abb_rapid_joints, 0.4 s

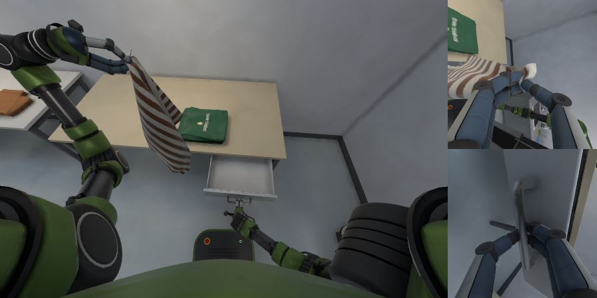R joints -49 -19 80 -15 -53 63, 350 -93 711, 81 -9 -58, 57 -6 82, 0, tips 0 -2 142, 12 1 144, -12 1 144. L joints 34 48 102 119 -95 135, 555 278 1471, 29 -83 -47, -20 -53 82, 0, tips 0 5 142, 12 -7 144, -12 -6 144. Torso joints 722. Base. Head 0 57. Camera 104 1 1714, 54 0 -84, 0 -100 0
T_ROB_R: MoveAbsJ [-48.6,-19.4,80.4,-15.2,-53.2,63.2], vmax, fine, tool0;
T_ROB_R: g_MoveTo 0.0;
T_ROB_R: Set_thumb [0.0,-2.3,141.8];
T_ROB_R: Set_index [11.5,0.6,143.8];
T_ROB_R: Set_middle [-11.5,1.3,143.7];
T_ROB_L: MoveAbsJ [33.7,47.9,102.5,119.4,-95.0,135.2], vmax, fine, tool0;
T_ROB_L: g_MoveTo 0.0;
T_ROB_L: Set_thumb [0.0,4.6,141.5];
T_ROB_L: Set_index [11.5,-7.0,144.5];
T_ROB_L: Set_middle [-11.5,-5.6,143.5];
Set_torso [722.1];
Set_base [0.0,0.0,0.0];
Set_head [0.1,57.4];

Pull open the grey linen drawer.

T_ROB_R: MoveAbsJ [-52.3,-20.5,81.6,-15.6,-54.1,66.9], vmax, fine, tool0;
T_ROB_R: Set_thumb [0.0,19.5,127.8];
T_ROB_R: Set_index [11.5,-15.5,133.8];
T_ROB_R: Set_middle [-11.5,-14.6,134.3];
T_ROB_L: MoveAbsJ [33.8,47.9,102.5,119.4,-95.0,135.2], vmax, fine, tool0;
T_ROB_L: Set_thumb [0.0,-16.0,128.7];
T_ROB_L: Set_index [11.5,10.3,135.4];
T_ROB_L: Set_middle [-11.5,11.1,135.1];
Set_base [-0.1,0.1,0.0];
Set_head [-0.1,57.5];
